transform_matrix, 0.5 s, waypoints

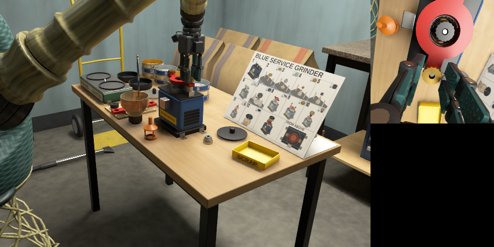R 732 -156 225, -1 0 -100, 99 -16 -1, 33. Base. Camera -153 -1059 611, 63 66 -41, 73 -68 2
matrix: 0.163 0.987 -0.007 0.732 0.987 -0.163 -0.005 -0.156 -0.006 -0.007 -1.000 0.225; gripper: 0.033
base: 0.000 0.000 0.000

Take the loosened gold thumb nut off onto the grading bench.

matrix: 0.965 0.263 -0.006 0.732 0.263 -0.965 0.002 -0.156 -0.005 -0.004 -1.000 0.224
